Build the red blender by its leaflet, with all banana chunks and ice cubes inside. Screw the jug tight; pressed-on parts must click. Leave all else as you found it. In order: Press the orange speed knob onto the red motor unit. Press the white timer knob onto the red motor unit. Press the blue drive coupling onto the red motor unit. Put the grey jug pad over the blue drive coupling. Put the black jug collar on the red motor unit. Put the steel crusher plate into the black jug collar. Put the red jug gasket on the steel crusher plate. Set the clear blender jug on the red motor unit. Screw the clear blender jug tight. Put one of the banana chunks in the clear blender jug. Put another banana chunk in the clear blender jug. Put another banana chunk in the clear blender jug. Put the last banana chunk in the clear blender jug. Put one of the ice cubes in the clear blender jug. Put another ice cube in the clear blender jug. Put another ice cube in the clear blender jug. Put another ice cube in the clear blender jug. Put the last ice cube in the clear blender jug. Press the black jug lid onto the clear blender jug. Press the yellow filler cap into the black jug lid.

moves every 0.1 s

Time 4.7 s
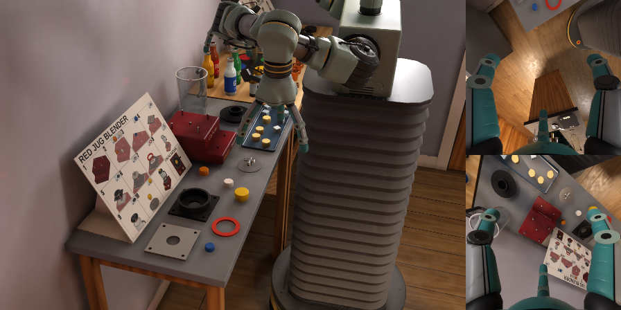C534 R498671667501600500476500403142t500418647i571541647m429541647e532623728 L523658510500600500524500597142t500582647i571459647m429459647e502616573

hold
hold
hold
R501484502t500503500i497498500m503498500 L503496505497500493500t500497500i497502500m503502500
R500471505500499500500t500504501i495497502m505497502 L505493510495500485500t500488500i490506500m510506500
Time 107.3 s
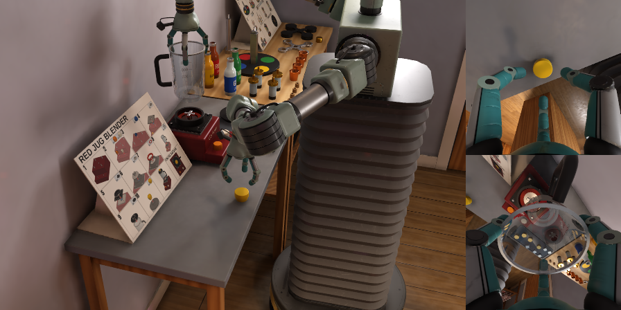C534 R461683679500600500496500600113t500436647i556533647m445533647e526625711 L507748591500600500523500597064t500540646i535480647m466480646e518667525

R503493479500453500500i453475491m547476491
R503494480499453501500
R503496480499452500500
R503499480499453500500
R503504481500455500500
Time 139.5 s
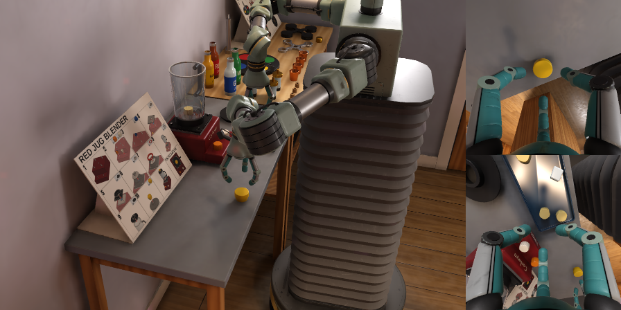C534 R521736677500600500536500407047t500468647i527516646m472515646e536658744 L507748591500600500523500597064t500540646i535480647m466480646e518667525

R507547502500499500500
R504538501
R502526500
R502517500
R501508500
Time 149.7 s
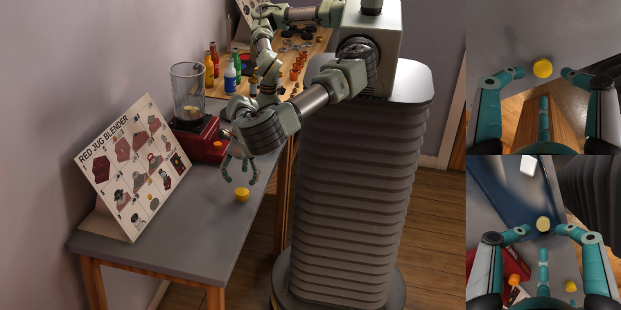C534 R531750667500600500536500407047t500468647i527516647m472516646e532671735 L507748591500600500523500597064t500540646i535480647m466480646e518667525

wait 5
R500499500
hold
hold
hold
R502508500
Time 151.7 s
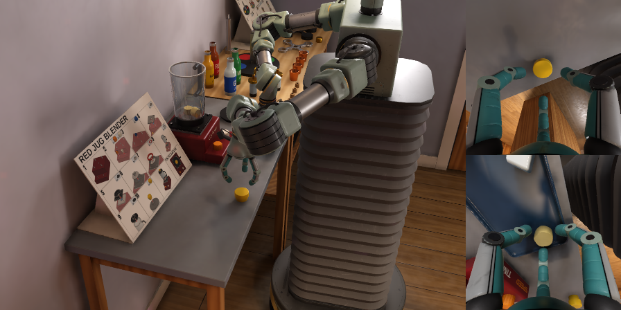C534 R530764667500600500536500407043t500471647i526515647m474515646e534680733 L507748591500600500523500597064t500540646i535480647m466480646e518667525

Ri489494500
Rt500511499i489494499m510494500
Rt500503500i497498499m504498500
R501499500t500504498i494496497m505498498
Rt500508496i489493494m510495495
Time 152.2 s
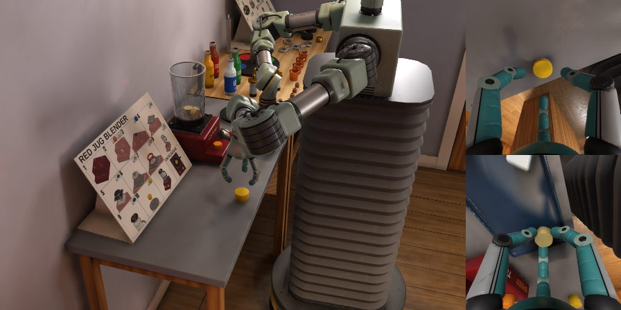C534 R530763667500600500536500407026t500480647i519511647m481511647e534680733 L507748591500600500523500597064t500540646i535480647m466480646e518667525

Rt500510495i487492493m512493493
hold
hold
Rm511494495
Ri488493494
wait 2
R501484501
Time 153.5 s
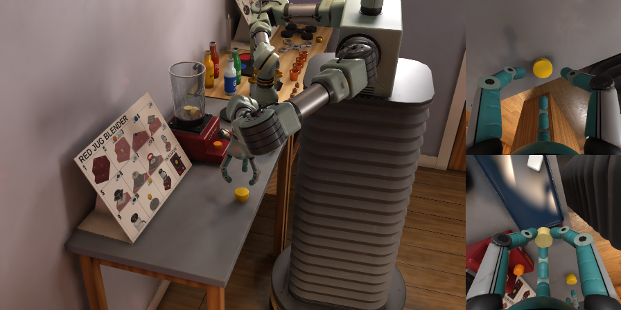C534 R527741667499600500536500407025t500481646i518510647m481510646e531667735 L507748591500600500523500597064t500540646i535480647m466480646e518667525

R474432501t500511495i486492493
R470433501
R467435500
R464437500
R461439500
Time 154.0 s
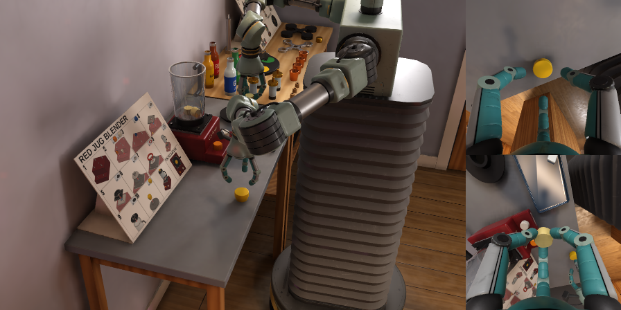C534 R513714667500600500536500407025t500481646i518510647m481510646e530646735 L507748591500600500523500597064t500540646i535480647m466480646e518667525

R459440500
R457442500
R455443500
R452446501
R449448501
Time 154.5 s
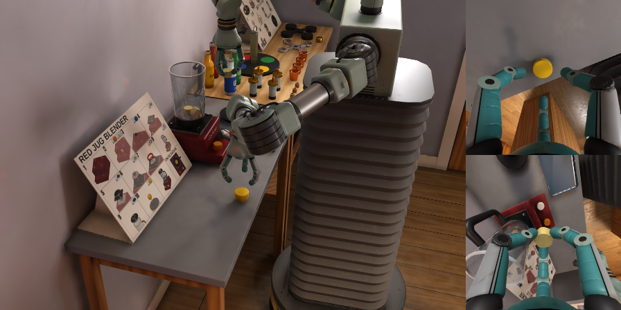C534 R493690667500600500536500407025t500481646i518510647m481510646e530629728 L507748591500600500523500597064t500540646i535480647m466480646e518667525

R446452501
R444458500
R443472501
R444486501
R453506501501500501500
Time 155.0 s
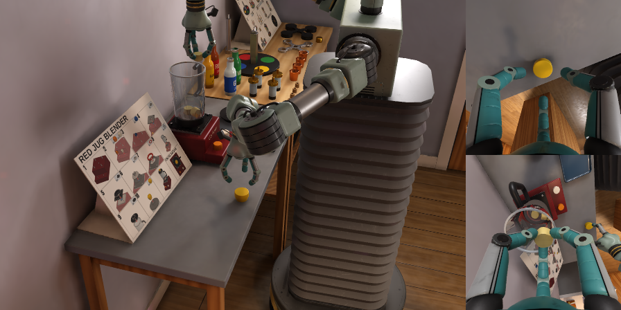C534 R469677667501600499536499407025t500481646i518511647m481510646e527621711 L507748591500600500523500597064t500540646i535480647m466480646e518667525

R467526501
R482538501
R493538502t500510496i487492494
R499527502t500505498i494496497m506497497
R502516502t500499500i500501500m500500501
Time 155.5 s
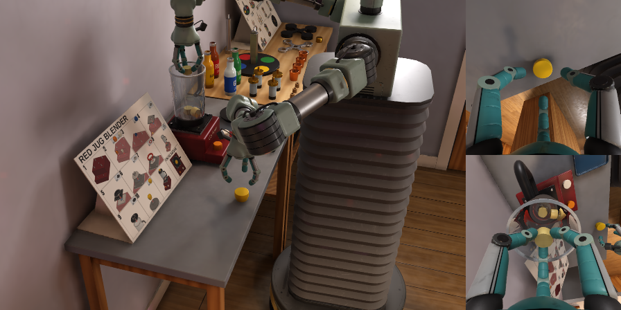C534 R462690667500600500536500407026t500481646i518511647m481511646e523630703 L507748591500600500523500597064t500540646i535480647m466480646e518667526

Rt500498500i501501500m499501500
Rt500497500i502501500m498501500
Rt500497500i503501500m497502499
Rt500493500i506503500m494504500
Rm496502500
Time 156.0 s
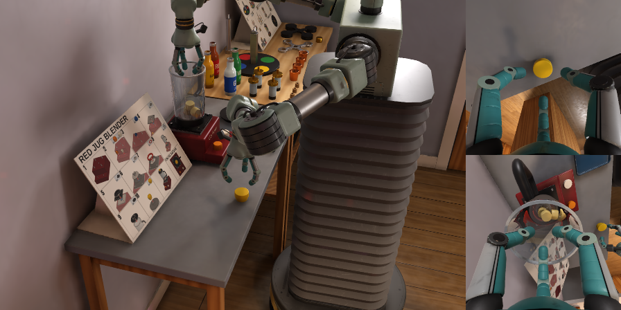C534 R462692667500600500536500407037t500474647i523513647m476514647e523631704 L507748591500600500523500597064t500540646i535480647m466480646e518667525

hold
hold
R503499501
hold
R503499501
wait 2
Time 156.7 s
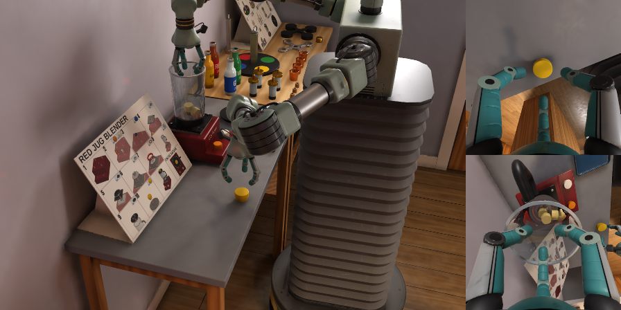C534 R462692667500600500536500407042t500471647i525515647m475514647e523631704 L507748591500600500523500597064t500540646i535480647m466480646e518667525

R506485503500499500500t500497500i502501499m498502500
R512473506500498500500
R526468515500494500500i502501500
R541476524500489500500
R553488533500486500500
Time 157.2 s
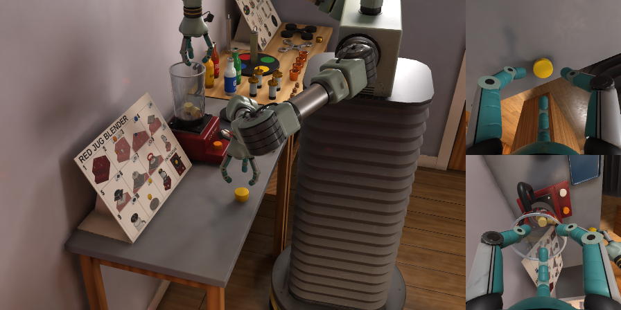C534 R470683672500600501544501410047t500469647i527516647m473516647e526625713 L507748591500600500523500597064t500540646i535480647m466480646e518667525

R558498536499484500500
R559507536499484500500
R558513535500484499500
R557519534500484499500
R556523533500484499500
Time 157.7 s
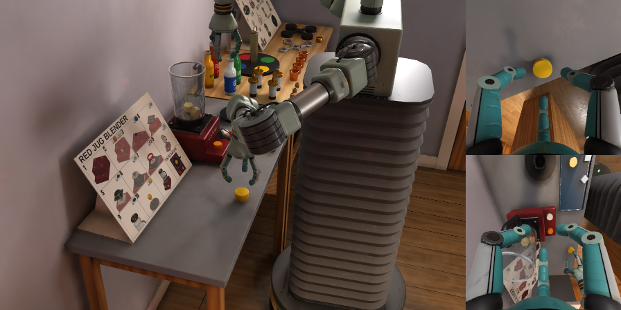C534 R494687686499600500563501423047t500469647i528516647m473516647e538623739 L507748591500600500523500597064t500540646i535480647m466480646e518667525

R555527532500485499500
R553531532500486499500
R551535530500486499500
R548539529500487499500
R545543526500488499500
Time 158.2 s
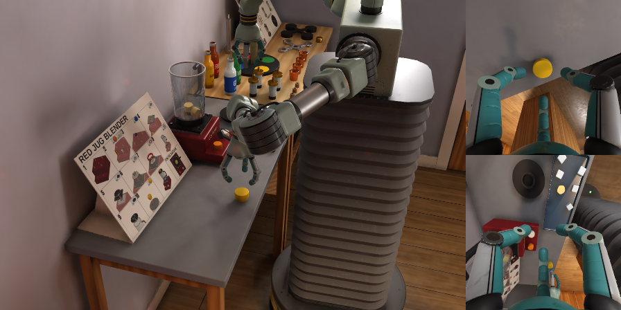C534 R515702699500600500578500437047t500469647i528516647m473516647e551631757 L507748591500600500523500597064t500540646i535480647m466480646e518667525

R542547525500489500500
R538551522500490500500
R534555520500491500500
R528558516500492500500
R523561513500493500500
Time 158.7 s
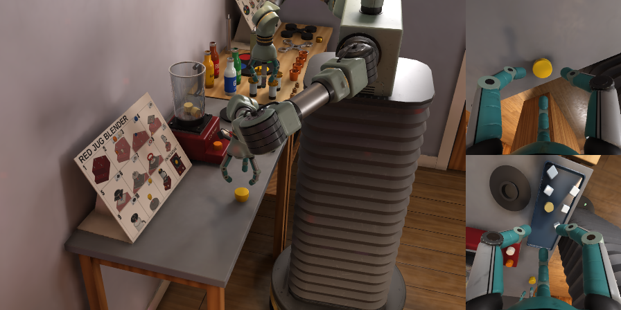C534 R530725708500600500586500449047t500469647i528516647m473516647e560645768 L507748591500600500523500597064t500540646i535480647m466480646e518667525

R517560509500495500500
R513558507500497500500
R508549504
R505539502e498522498
R502526500
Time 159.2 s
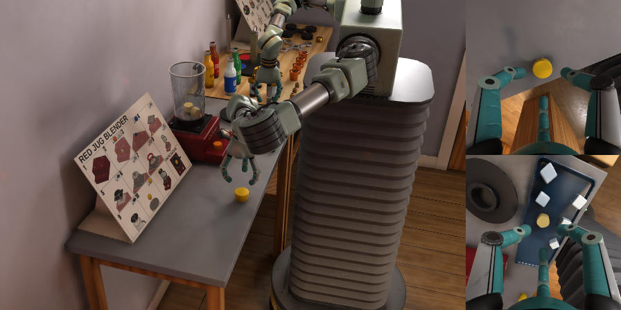C534 R534747710500600500588500452047t500469647i528516647m473516647e562660769 L507748591500600500523500597064t500540646i535480647m466480646e518667525

R501517500
R501509500
hold
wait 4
R501499499
R500499499
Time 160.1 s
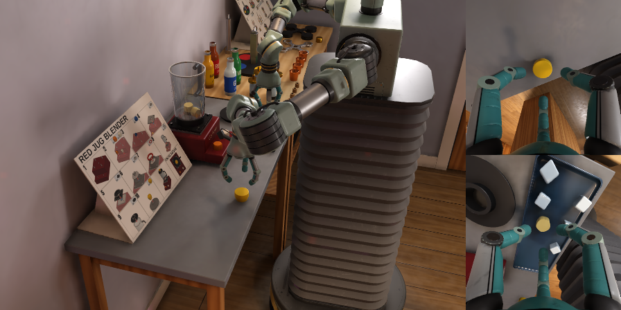C534 R534750710500600500588500452047t500469647i528516647m473516647e561662768 L507748591500600500523500597064t500540646i535480647m466480646e518667525

hold
hold
hold
R501508500
R501518500
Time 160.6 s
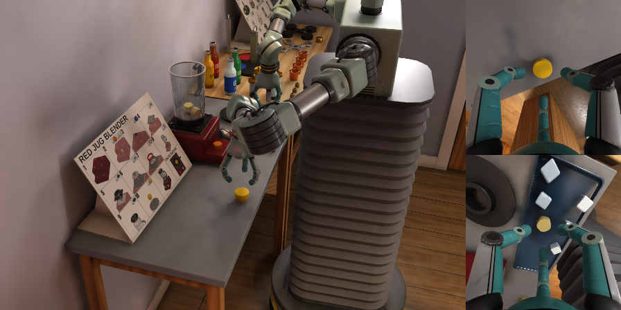C534 R533752710500600500588500452047t500469647i528516647m473516647e561663768 L507748591500600500523500597064t500540646i535480647m466480646e518667525

R501527500
R501529500
R500525500
R501519500
R501511500
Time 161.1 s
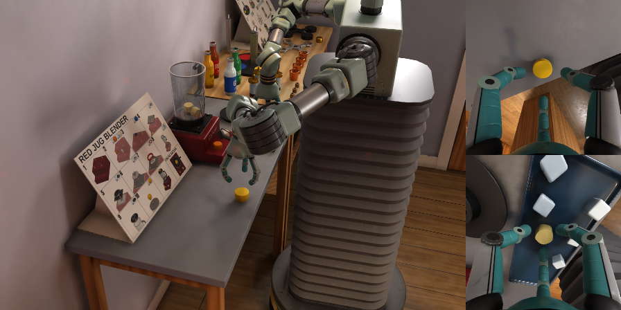C534 R533763710500600500588500452047t500469647i528516647m473516647e560670766 L507748591500600500523500597064t500540646i535480647m466480646e518667525

hold
hold
Rt500504500i496498500m503498500
Rt500512500i489494500m510494500
Rt500512500i489494500m510494500
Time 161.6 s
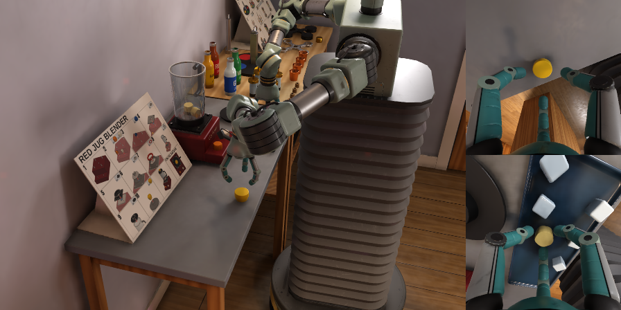C534 R533763710500600500588500452034t500476647i522513647m478513647e561671766 L507748591500600500523500597064t500540646i535480647m466480646e518667525

Rt500512500i489494500m511494500
Rt500503499i496497498m504498498
Rt500505497i492495495m508495496
Rt500509494i486492491m513492492
Rt500510495
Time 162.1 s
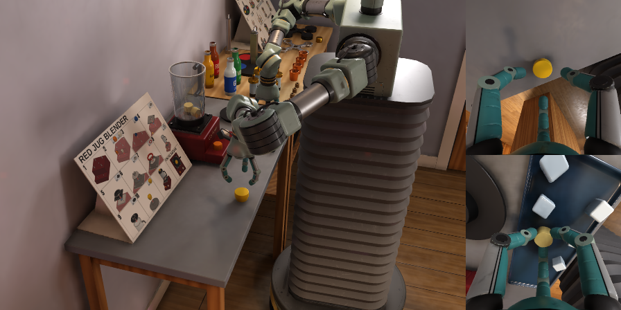C534 R533763710500600500588500452025t500480646i518510646m482510646e561671766 L507748591500600500523500597064t500540646i535480647m466480646e518667525

Rt500507497i492495496m508496496
hold
hold
R501485500
R501469499
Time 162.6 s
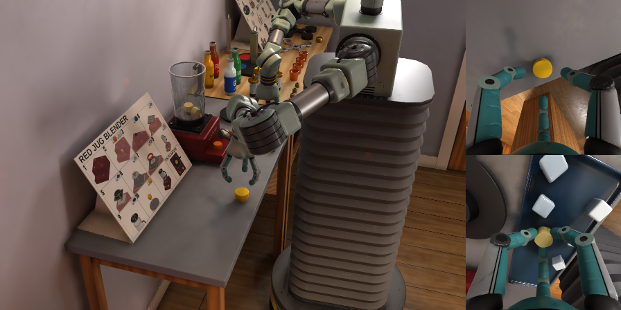C534 R533761710500600500588500452025t500480646i518511646m482510646e561671766 L507748591500600500523500597064t500540646i535480647m466480646e518667525

R498449498e499467506
R496438497e497459504
R491432494e494455501
R487431491t500508497i490493495m511495495
R481432488t500509496i488492494m512494494
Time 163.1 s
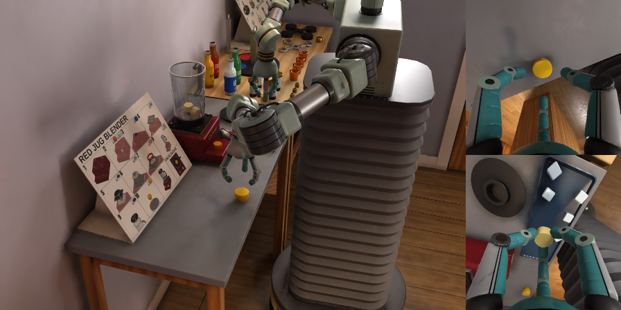C534 R530736708499600500588500452025t500480646i518510646m482510646e560655768 L507748591500600500523500597064t500540646i535480647m466480646e518667525

R477434485t500510496
R473436482
R469439480i487493494
R466442478t500506498i491495497m507496497
R462444476
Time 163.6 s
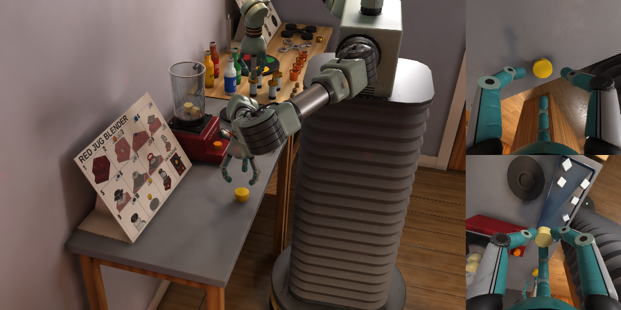C534 R517710700500600500588500452025t500480646i518511646m482510646e553639761 L507748591500600500523500597064t500540646i535480647m466480646e518667525

R459447474i491495496
R457450473
R454454471
R453458470
R450461469
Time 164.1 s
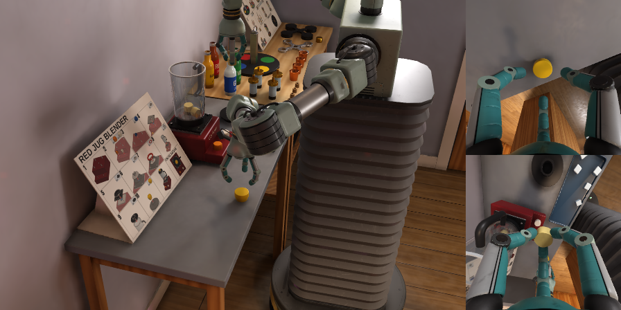C534 R497690688500600500588500452025t500480646i518510646m482510646e542626746 L507748591500600500523500597064t500540646i535480647m466480646e518667525

R449465468
R446470467
R445475466
R443484465t500508496i490494495m509495496
R445494466t500509496i489493495m511495495
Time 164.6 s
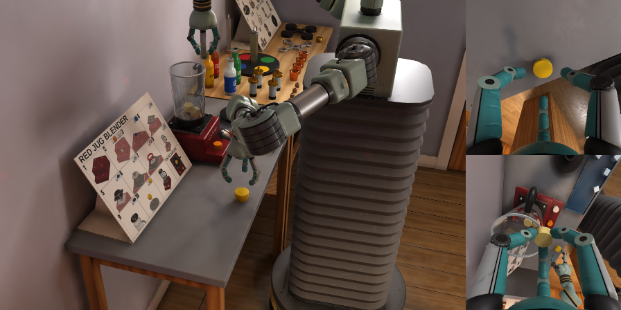C534 R474679673501600500588499452025t500480646i518511646m482510646e530621721 L507748591500600500523500597064t500540646i535480647m466480646e518667525

R453510471t500510495i488492493m512494494
R465524478i488492494
R480531489
R492530497t500507497i491494496m509495496
R499520501t500502499i497498499m503498499
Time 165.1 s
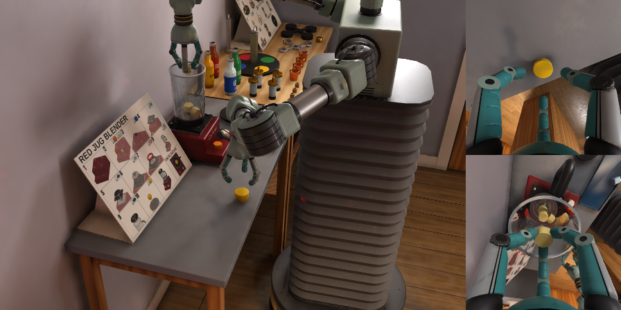C534 R461689666501600500588500452025t500480646i518510646m482510646e523629702 L507748591500600500523500597064t500540646i535480647m466480646e518667525

R502511502t500499500i501500500m499500500
R503504501t500498500i502501500m498501500
Rt500497500i502502500m497502500
Rt500496500i503502500m497502500
Rt500495500i504503500m496503500
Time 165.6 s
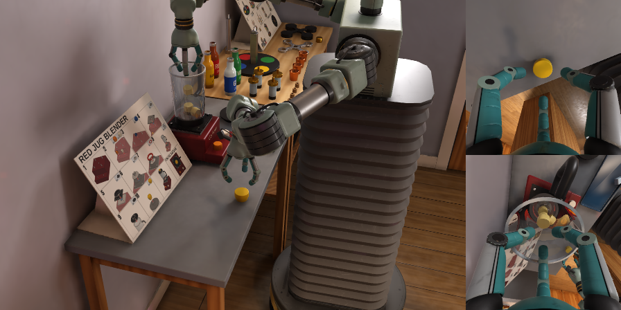C534 R461691666500600500588500452034t500475646i522513647m478512646e523631702 L507748591500600500523500597064t500540646i535480647m466480646e518667525

Rt500495501i504502500
Rm497502501
hold
hold
R503499502
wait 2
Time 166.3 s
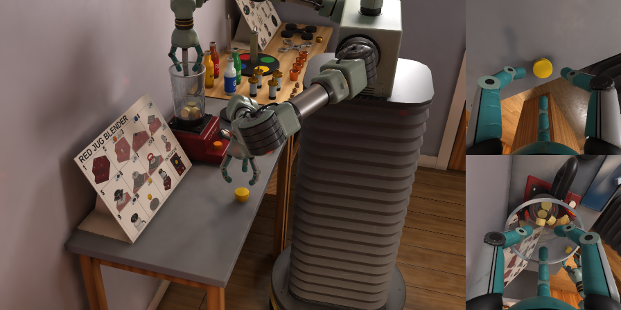C534 R461692666500600500588500452041t500471647i525514647m475515647e523631703 L507748591500600500523500597064t500540646i535480647m466480646e518667525

hold
R506485502500499500500t500498500i502501500m498501500
R511472504
R527468510500497500500
R544476515500496500500t500499500
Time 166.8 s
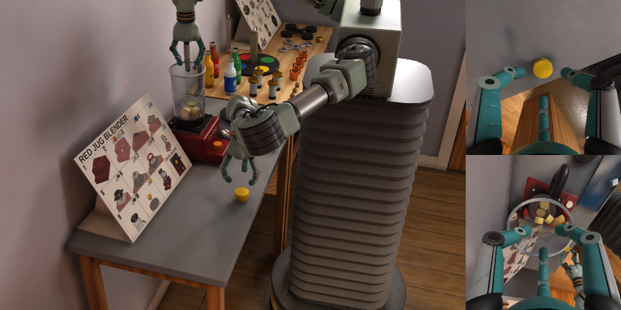C534 R464685667500600500588500453045t500470647i526515647m473515647e524626706 L507748591500600500523500597064t500540646i535480647m466480646e518667525

R558490521500494500500
R563501523500494500500
R565511523499494499500
R564517521499494499500
R562522520500494499500
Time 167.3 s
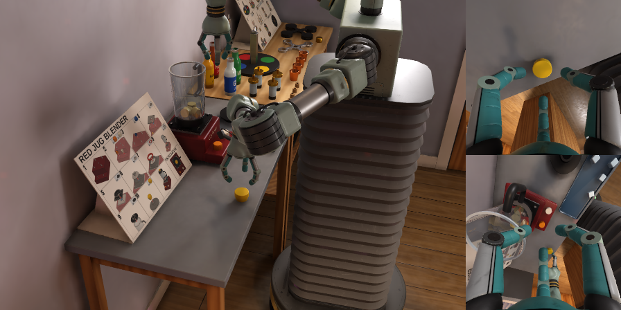C534 R489685676499600500592501461046t500469647i527515647m473516647e534622731 L507748591500600500523500597064t500540646i535480647m466480646e518667525

R561525519500494499500
R560529519500495499500
R559532518500495500500
R557535518500496499500
R554538517500496500500
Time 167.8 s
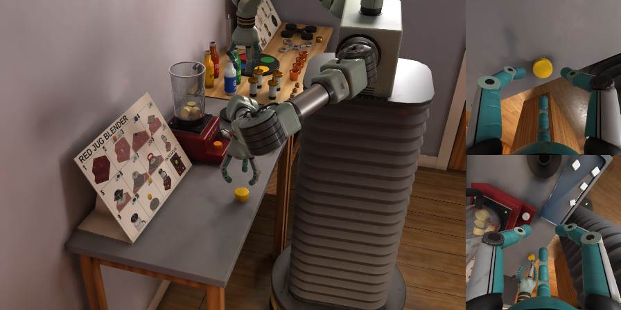C534 R513698683499600500595501468046t500469647i527515647m473516647e542629747 L507748591500600500523500597064t500540646i535480647m466480646e518667525

R551542516500496499500
R548545514500496500500
R545549512500496499500
R541552511e506536513
R536556509500497500500e504538511
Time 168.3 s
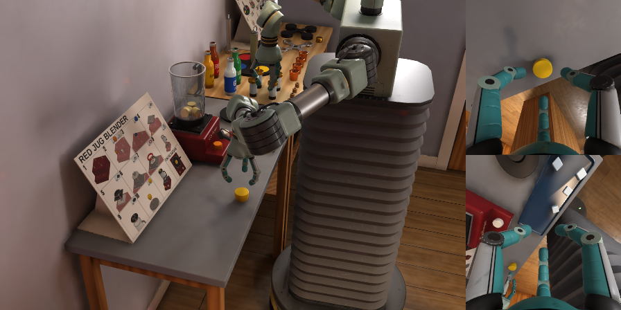C534 R533718689500600500596500473046t500469647i527515647m473516647e546642756 L507748591500600500523500597064t500540646i535480647m466480646e518667525

R530558508500498500500e503541507 Le499500501
R523558505e501542503
R517556504500499500500
R510548502
R506539501
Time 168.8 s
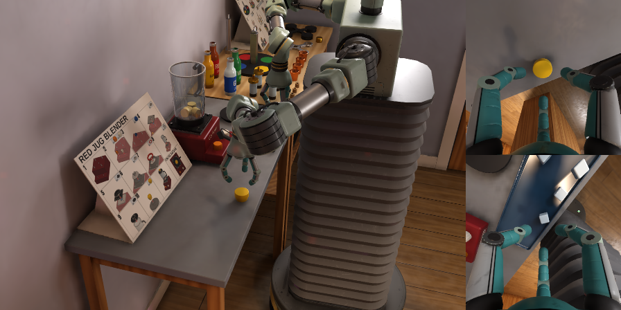C534 R542742692500600500597500475046t500469647i527515647m473516647e547659757 L507748591500600500523500597064t500540646i535480647m466480646e518667525

R503527501
R502518501
hold
R501503500
hold
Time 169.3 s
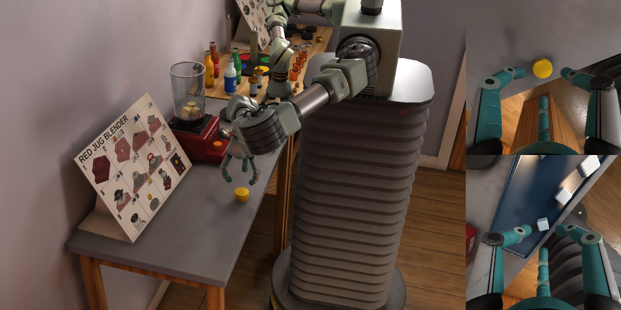C534 R543750692500600500597500475046t500469647i527515647m473516647e548665757 L507748591500600500523500597064t500540646i535480647m466480646e518667525

hold
hold
R501499500
R500499499
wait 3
R501509500
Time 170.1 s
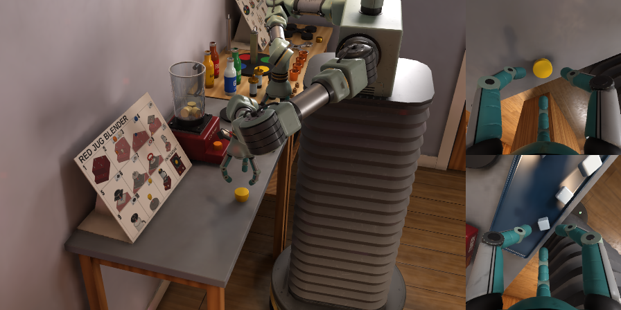C534 R542750691500600500597500475046t500469647i527515647m473516647e547665756 L507748591500600500523500597064t500540646i535480647m466480646e518667525

R501519500499501500500
R501528500
R501529500
R501525500
R501520500e499511496
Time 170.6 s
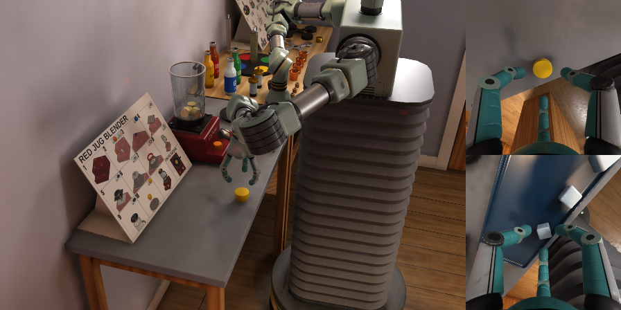C534 R542760691500600499597500475046t500469647i527515647m473516647e548673755 L507748591500600500523500597064t500540646i535480647m466480646e518667525

R501512500e499506497
hold
R501500500
Rt500505500i496498500m504497500
Rt500513500i489494500m511494500
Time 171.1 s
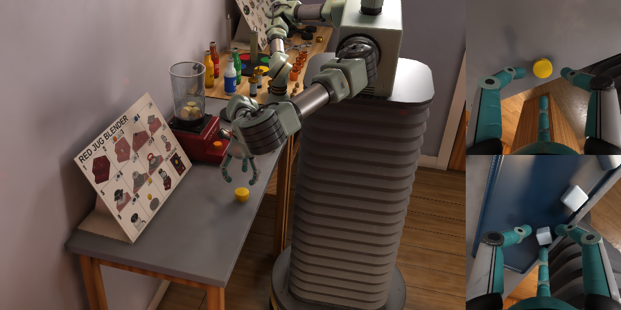C534 R542764691500600499597500475044t500470647i526515647m474515647e548675754 L507748591500600500523500597064t500540646i535480647m466480646e518667525

Rt500513500m511494500
Rt500512500i489494500m512494500
Rt500503498i496498498m504498498
Rt500506496i492495495m508494495
Rt500510494i487492491m513491491
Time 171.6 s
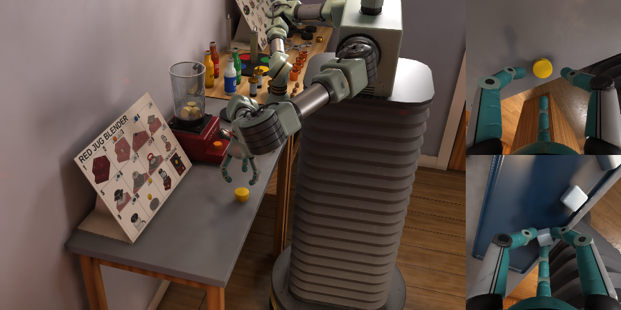C534 R542764691500600499597500475025t500480647i518511647m483511647e548675755 L507748591500600500523500597064t500540646i535480647m466480646e518667525

Ri488492493
Rt500511495m511492494
Ri491492495m510492494
hold
hold
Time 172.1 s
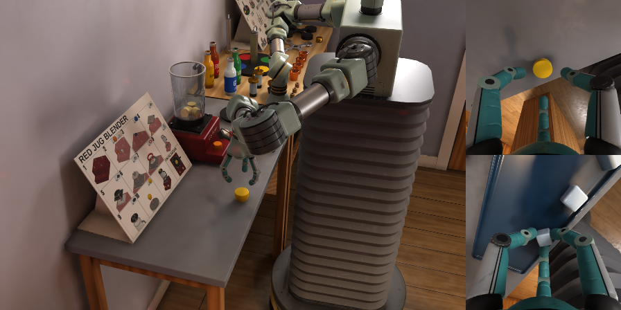C534 R542764691500600499597500475023t500479647i516511646m484510646e548675755 L507748591500600500523500597064t500540646i535480647m466480646e518667525

R501483500
R500466500i492491495m508491495
R496445500
R493435499
R485429497e493445501
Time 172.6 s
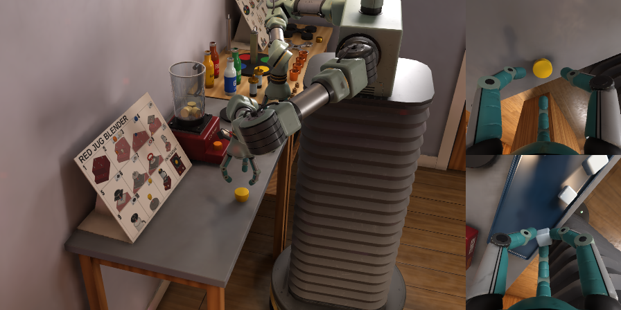C534 R541749691500600499597500474023t500479647i516510645m484510646e547665756 L507748591500600500523500597064t500540646i535480647m466480646e518667525

R479428494e492444497 Le499501501
R471430492
R466432490
R461436489
R457439488i493491495m507491495
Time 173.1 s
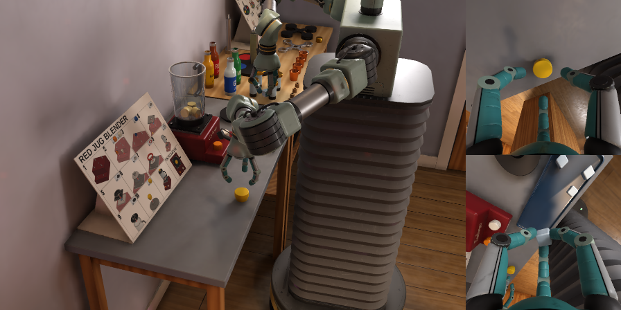C534 R528720688500600499597500475023t500479647i516510645m484510646e544643754 L507748591500600500523500597064t500540646i535480647m466480646e518667525

R453442487
R450445486
R447448484
R445451483
R443454482
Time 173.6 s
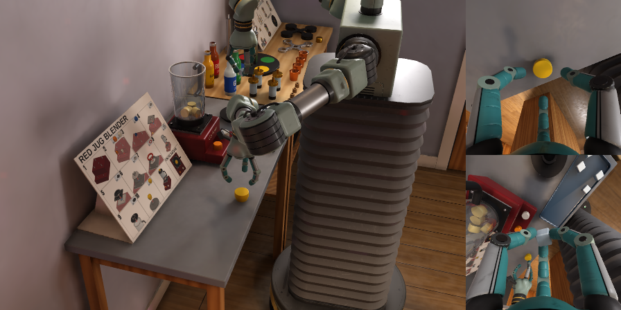C534 R507698681500600499597499475023t500479647i516509645m484509645e539628743 L507748591500600500523500597064t500540646i535480647m466480646e518667525

R441456482t500513494i494491496m506491496
R440460481
R438465480
R438473480
R439481480
